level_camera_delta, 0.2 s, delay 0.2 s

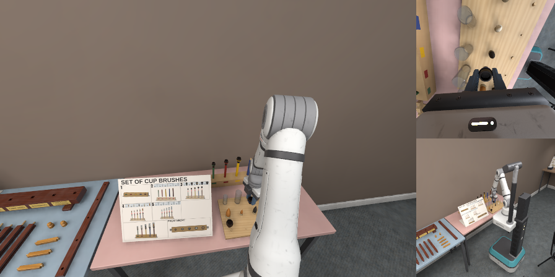R 216 705 492, 0 100 -1, 42 -1 -91, 30. Base. Camera 819, 0 56 83, 100 0 0

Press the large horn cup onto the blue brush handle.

R517424596500500500470 B500500500
